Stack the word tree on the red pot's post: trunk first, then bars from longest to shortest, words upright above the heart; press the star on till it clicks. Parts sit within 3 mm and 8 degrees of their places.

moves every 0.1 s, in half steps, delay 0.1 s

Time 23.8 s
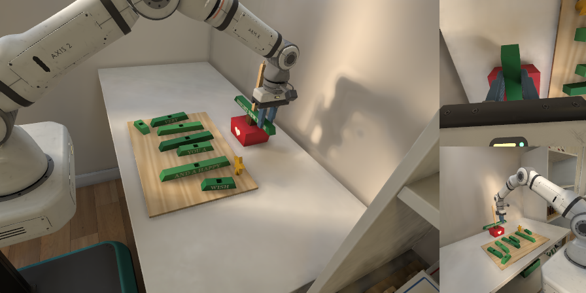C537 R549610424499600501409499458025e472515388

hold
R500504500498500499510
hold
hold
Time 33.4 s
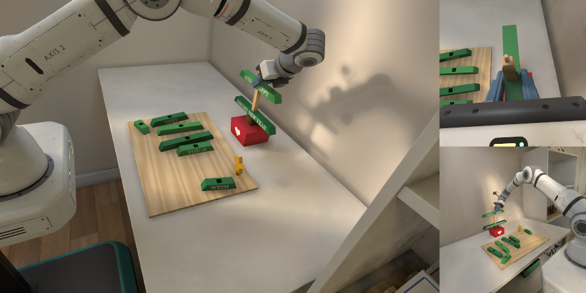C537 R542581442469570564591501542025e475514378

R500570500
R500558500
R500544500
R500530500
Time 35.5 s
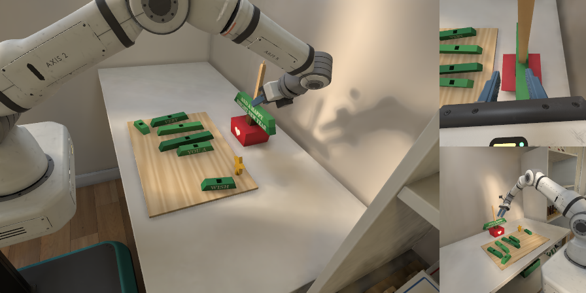C537 R542591427463571560586501552041e478517373

R422508474497448497500
R415506482495446496500
R413504487495444496500
R411504491495442496500
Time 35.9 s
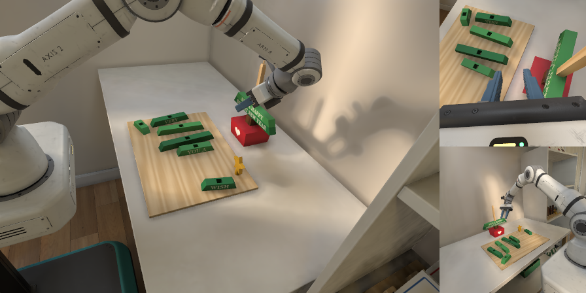C537 R526592422447574542562500579034e475513375

R411504491496442494500
R415504492498444495500
R414506494498444495500
R418512496498444495500
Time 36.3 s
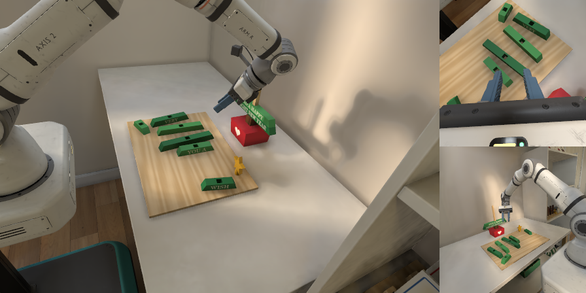C537 R507593420438577517525499597034e468506380

R424520496498444493500
R432532497500446496500
R451548498500448496500
R473564498500448494500
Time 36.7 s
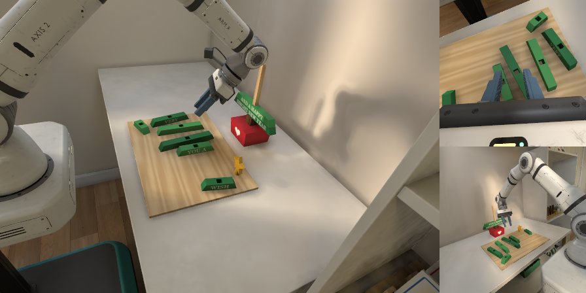C537 R492599419440579491485499599034e460500387

R486574499502454494500
R487576501501462496500
R485564505501474498500
R478550506501486498500
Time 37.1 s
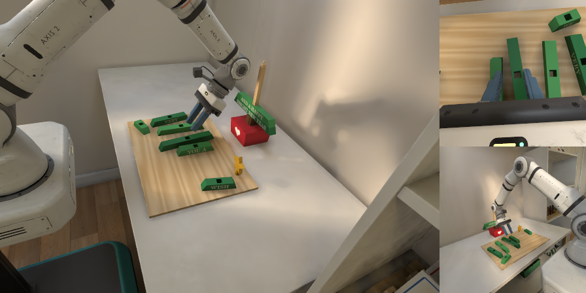C537 R488614419448581475455499590034e459505395

R481532503501494498500
R490514503
hold
hold
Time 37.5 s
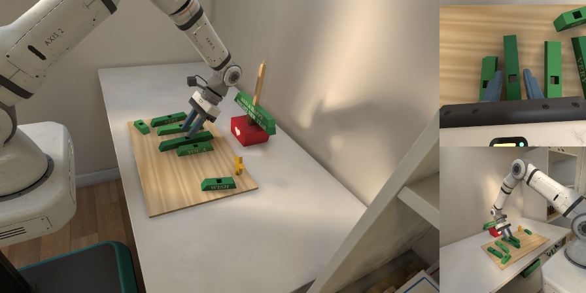C537 R486620420449582472451500587034e460507398

hold
hold
R500518500
R501536498
R501542498
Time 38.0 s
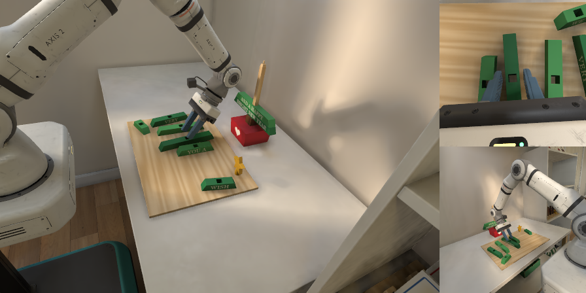C537 R486621420449582473452499588034e460508399

R500534500
R498518499
hold
R500500500
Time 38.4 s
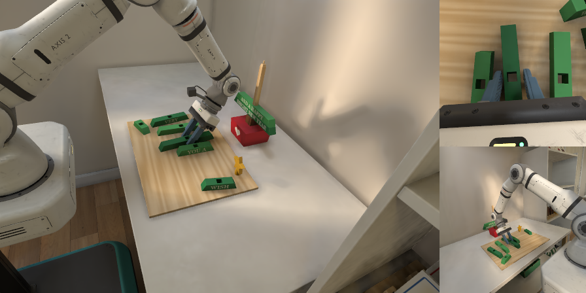C537 R486628420449582472452500588034e463512400

R500500500500500500465
hold
hold
hold
hold
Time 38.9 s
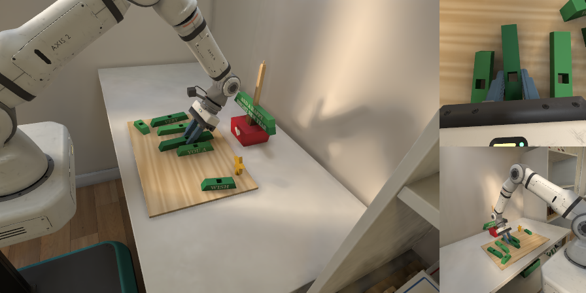C537 R486628420449582472452500588026e463512400

hold
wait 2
R500476500500496500500
R502450501500492500500
R504428500500484500500
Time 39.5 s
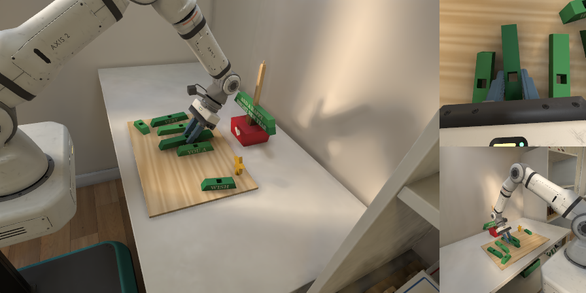C537 R486625420450582472450499587025e462511400

R506420500500472500500
R510412502500460500500
R514408503500450500500
R519406505500446500500
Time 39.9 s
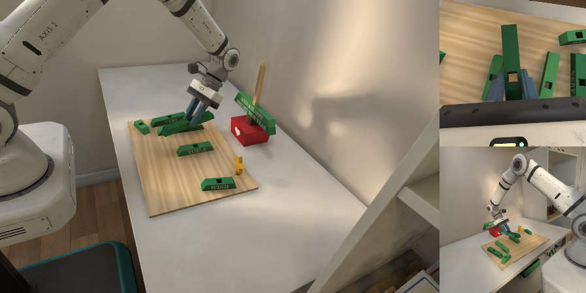C537 R488608420458582461432499573025e455503399

R525406508497444501500
R530406512498444499500
R535408514500444500500
R540410513500442500500
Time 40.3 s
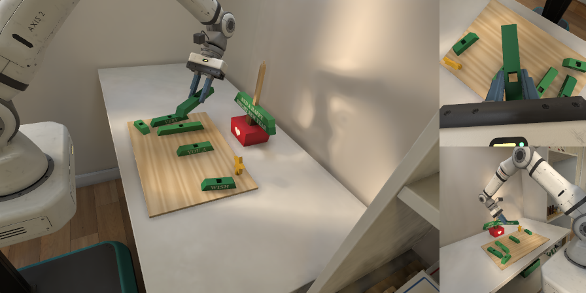C537 R493588422477582448408499539025e446496399

R547412512498442499500
R554414510498444499500
R558418510500444500500
R557420509500446500500
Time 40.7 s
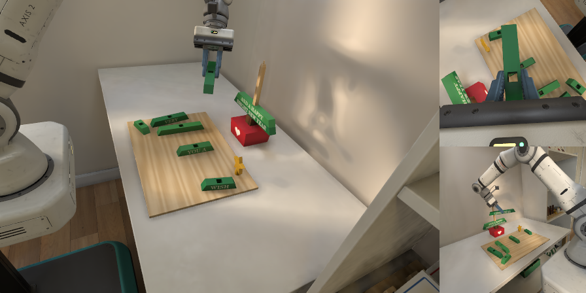C537 R504570425500582443400498498025e441492398

R553422512501448498500
R558436516501456498500
R565454521498468499500
R563478520498480499500
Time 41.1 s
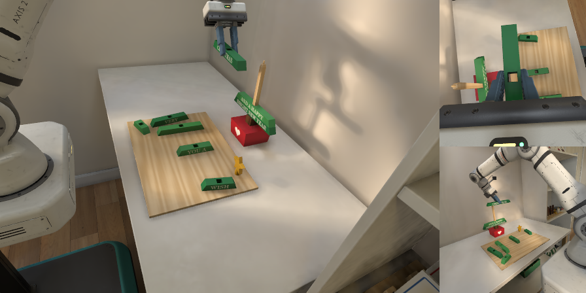C537 R516555428519583447407499464025e438489396

R550494515
R528498507501496498500
hold
hold
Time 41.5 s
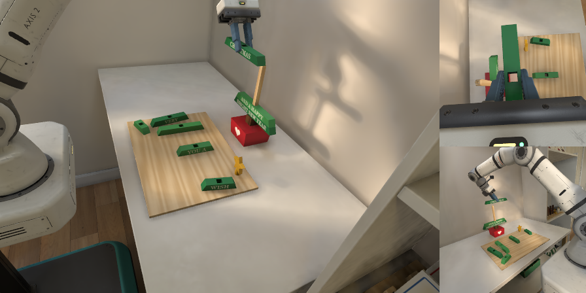C537 R525553431523582448409499458025e443494399

hold
R516502508
R534504518
R549508523
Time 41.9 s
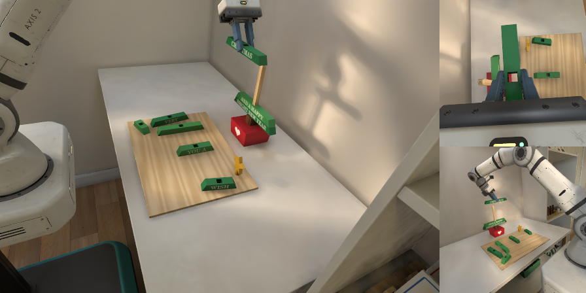C537 R527553432524582448409499458025e444494399

R554510526
R551512522
R546516520
R536514516
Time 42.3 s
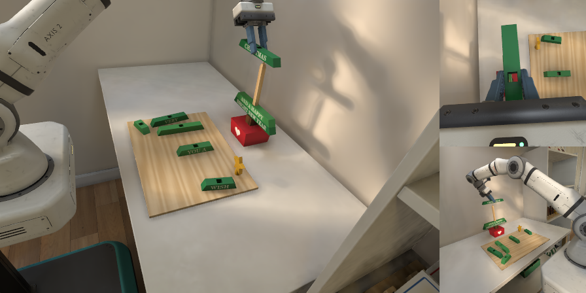C537 R538556437523582448409499458025e453506405

R525512512
R512512507
R504514501
R500516500
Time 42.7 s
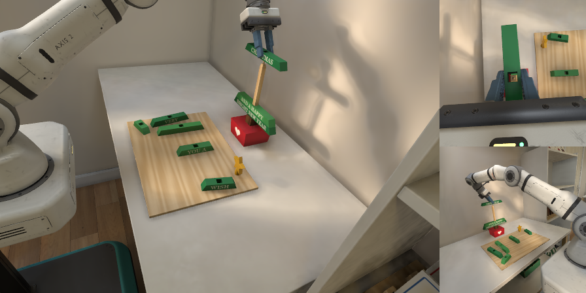C537 R543559439523582448409499458025e458515409

R500518500
R500522500
R498526499
R498534499
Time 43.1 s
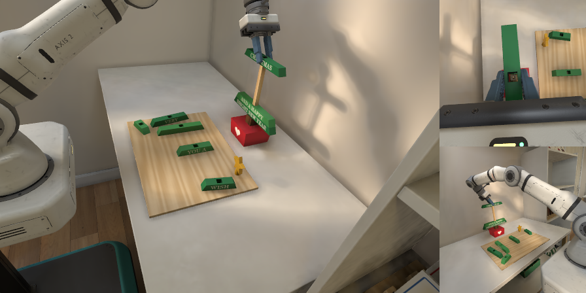C537 R543564439524582448409499458025e458515409

R500546500
R500562500
R500574500
R500580500
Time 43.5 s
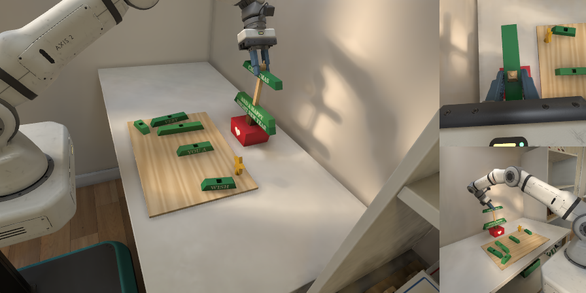C537 R543575439523582448409499458025e458515409

R500580500
R500574500
R500564500
R498550499
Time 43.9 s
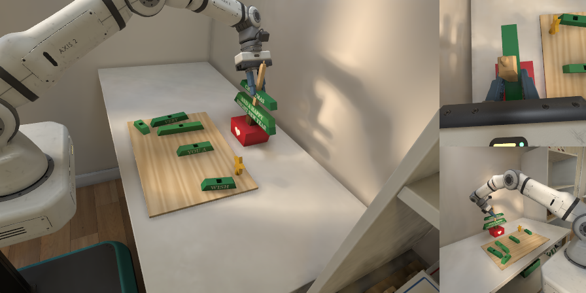C537 R543589439523582448409499458025e460519410

R500536500
R500516500
hold
hold
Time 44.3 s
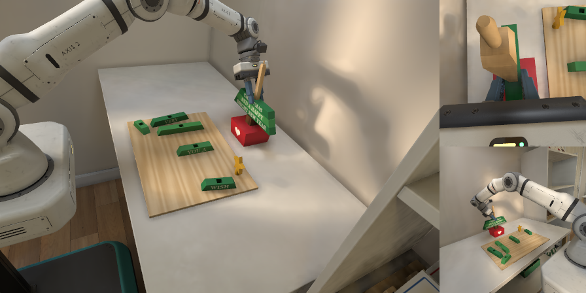C537 R543597439523582448409499458025e461521411

R498500499500500500510
hold
hold
hold
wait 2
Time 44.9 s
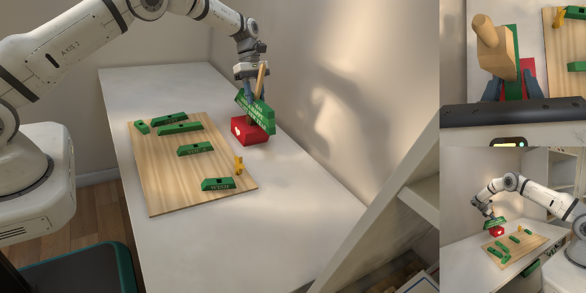C537 R542597439523582448409499458035e461521411

R497488507
R492470520
R480454535
R462446547500504500500
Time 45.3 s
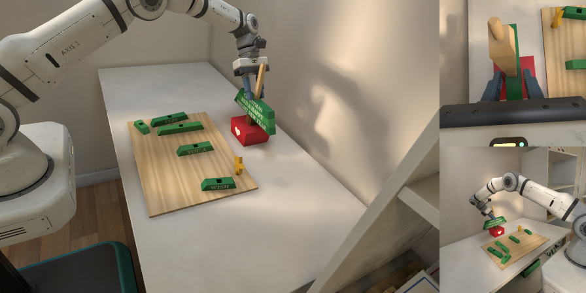C537 R541593442523582448409499458035e460521412

R445456547498514499500
R433476538496528499500
R425496520496540500506
R418508506494550500500
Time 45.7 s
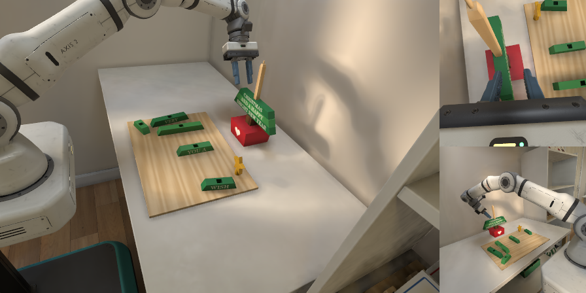C537 R529586451517581444404499471035e456521417

R413514492494556500500
R411520480494560500500
R416522469493562502500
R418524463495562502500
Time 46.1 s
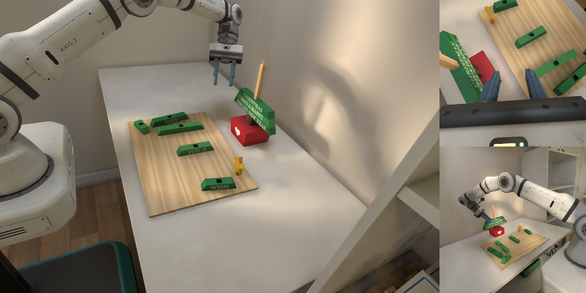C537 R511589448493578438401500511041e454521419

R420526462494560504500
R420530462494560504500
R423534466494562504500
R426538471496562505500
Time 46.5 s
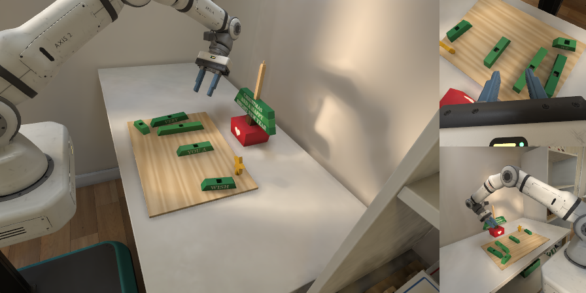C537 R494595441466575444415500552041e454515414

R429544479496560505500
R437554486496560505500
R450562491498554506500
R464568494498546506500
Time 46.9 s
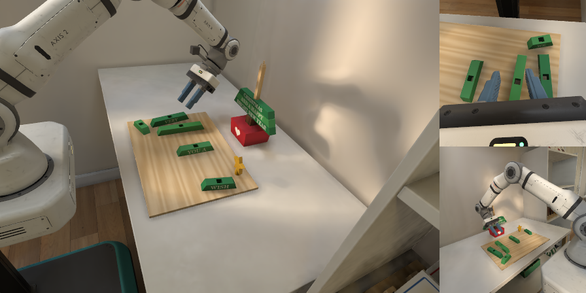C537 R480605437442572461444500583041e455511409

R475568497499532504500
R486562499499518502500
R492542499502508501500
R496520499
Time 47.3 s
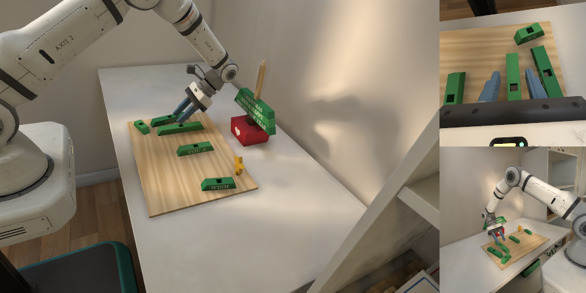C537 R475618437434570473462500592041e459515408

hold
hold
hold
R500516500
R500534500
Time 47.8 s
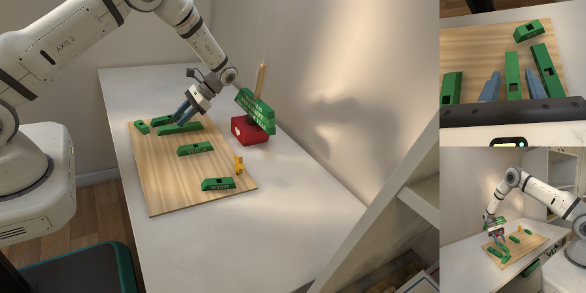C537 R475620437434570474462499593041e460516408

R500542500
R500534500
R498520499
R500506500
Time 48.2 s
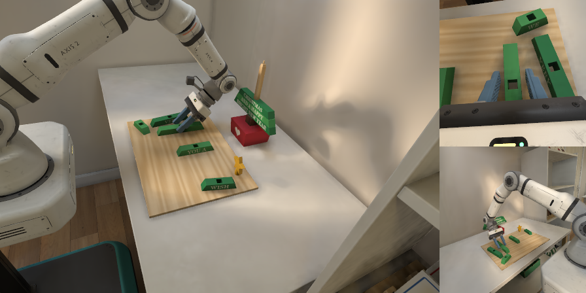C537 R475627437434570474462499593041e462521410

hold
R500498500500500500460
hold
hold
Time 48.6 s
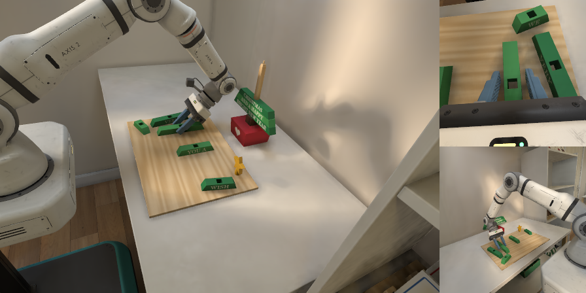C537 R475628437434570474462499593041e462521410

hold
hold
hold
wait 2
R501478498500498500500
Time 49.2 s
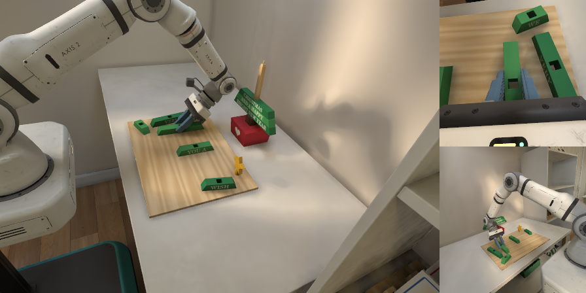C537 R475628437434570474462499593025e462521410

R501454498500494500500
R504432495500484500500
R507424492498474499500
R513418490498464499500
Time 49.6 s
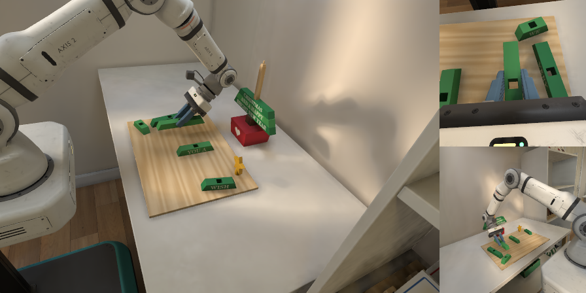C537 R476620436435570470457499590025e460516409

R517416485500454500500
R524414484500448500500
R531414480500446500500
R538416479497444501500
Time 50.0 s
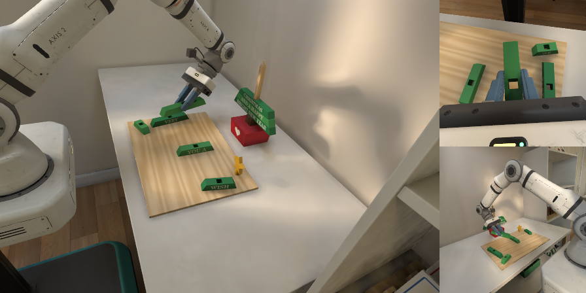C537 R479602433448571452431499573025e453509408

R545418479498444499500
R552420484498446499500
R555422487500446500500
R559424497500444500500
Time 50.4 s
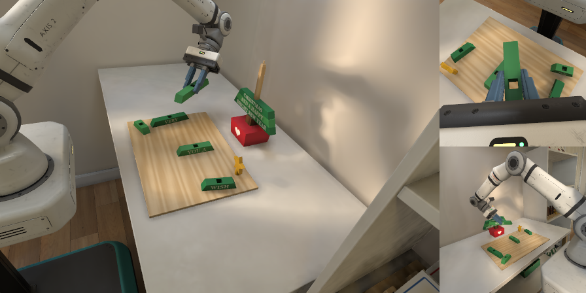C537 R489585429471571436408499540025e447502407

R560426506498444499500
R559424514498444499500
R558426516500446500500
R560430517501448498500
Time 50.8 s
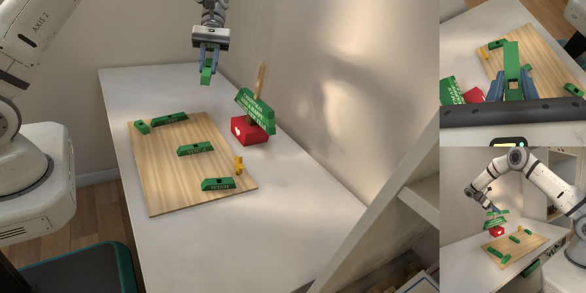C537 R500571430495571429400499506025e442498406

R562438518501452498500
R567450522498460499500
R568462524500472500500
R560480523500484500500
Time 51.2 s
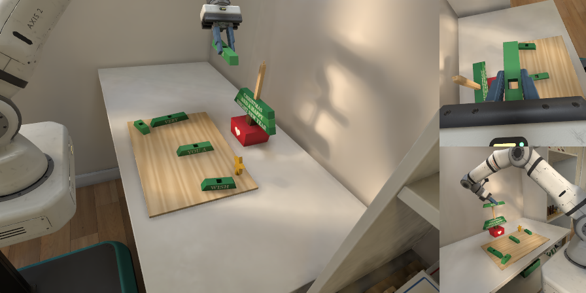C537 R515556434523571433406499467025e440496405

R547494518501492498500
R526500510
hold
hold
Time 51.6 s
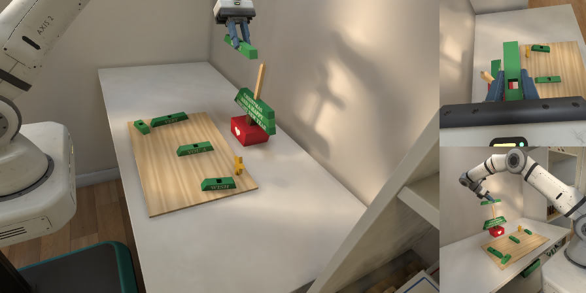C537 R525553438528571436409499459025e445501408

R498498499
R503500499
R518500498
R536502495
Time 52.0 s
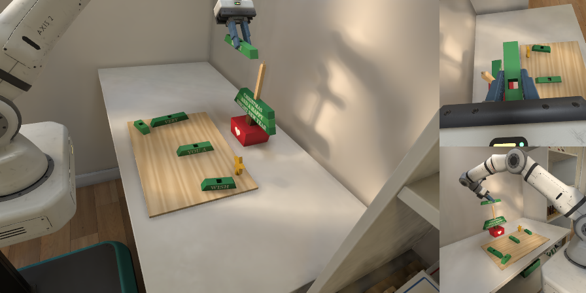C537 R525553438528571436409499459025e445501408

R552506494
R559510493
R558514495500498500500
R552516494
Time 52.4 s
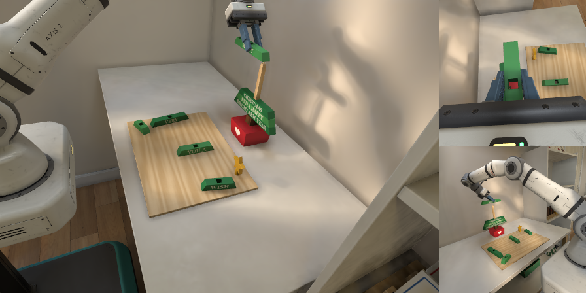C537 R535554437528571436409499460025e452508410

R539514494
R527510496
R513512499
R504514500
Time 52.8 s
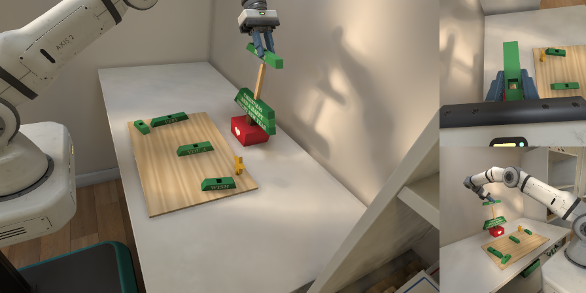C537 R543557436528571436409499459025e458516411

R500516500
R498518499
R500522500
R500526500
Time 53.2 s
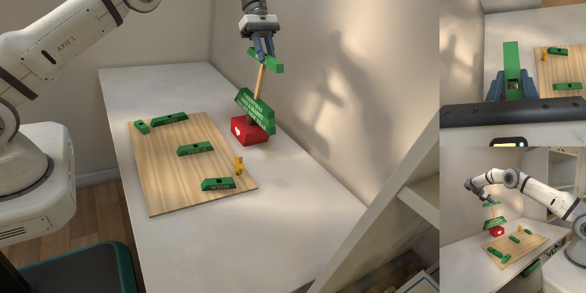C537 R544561436528571436409499459025e458517411

R500534500
R500540500
R500550500
R500560500
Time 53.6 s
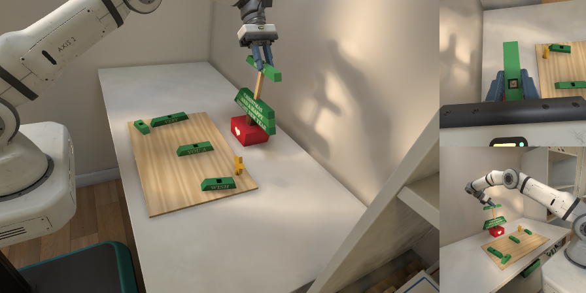C537 R544568436528571436409499459025e458518411

R498568499
R500570500
R500562500
R500552500
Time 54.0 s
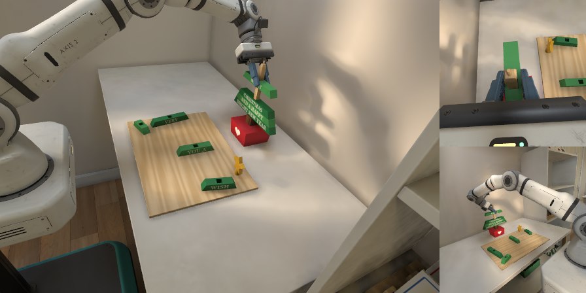C537 R544582436528571436409499459025e459520413

R498538499
R498528499
R500514500
hold
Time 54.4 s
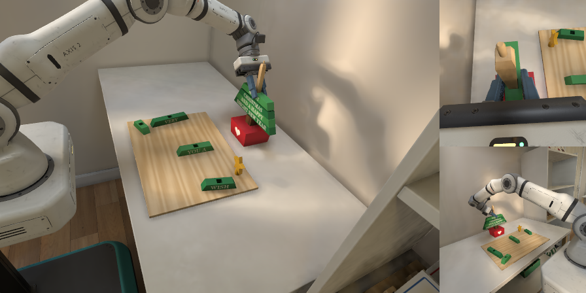C537 R544591436528571436409499459025e461523413

hold
R500502500500500500516
hold
hold
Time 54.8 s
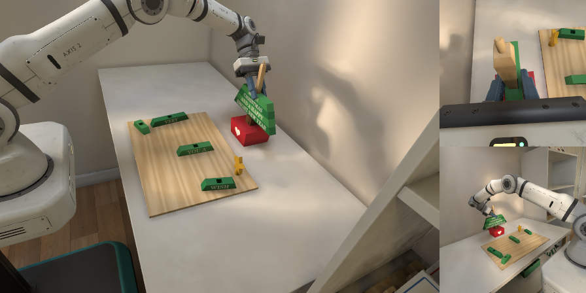C537 R544591436528571436409499459026e461523414

hold
hold
hold
R497488507
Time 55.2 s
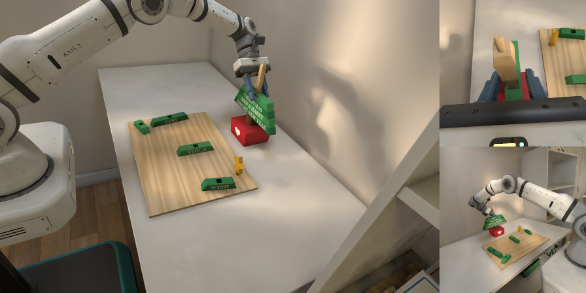C537 R544592436528571436409499459041e461523414

R490472520
R478456539
R467446556
R453452559500506500500
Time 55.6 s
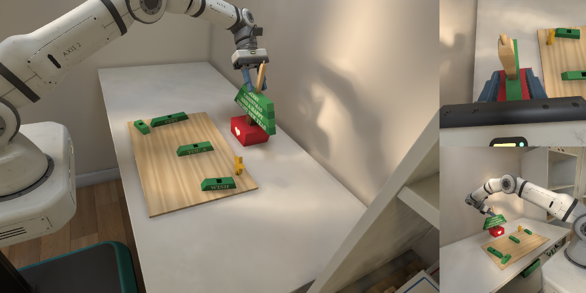C537 R541585441528571436409499459041e459523415

R440472549500514500500
R428494525500524500500
R417506498500536500500
R409514475500548500500
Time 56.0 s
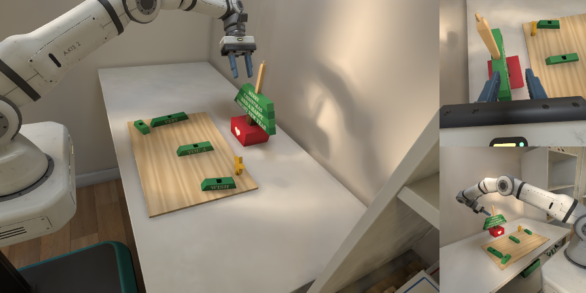C537 R528580450520571433404500471041e455525421

R404522465499554502500
R401530463499558502500
R399534467499560502500
R401540478499560502500
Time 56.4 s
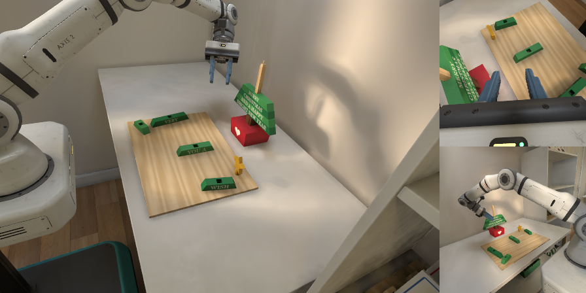C537 R507585443493571430400500509041e452518418

R402548492500560500500
R406554504500560500500
R411558514502560501500
R416564523501560503500
